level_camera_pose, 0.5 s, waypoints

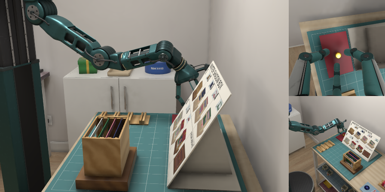R 197 416 1261, 32 92 -23, -70 7 -71, 46, tips 0 -32 153, 27 16 152, -27 16 153. Camera 503, 0 29 96, 100 1 0
R549604565532592477430507429046t500500500i500500500m500500500

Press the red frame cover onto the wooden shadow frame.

R548608563532592477430507429046
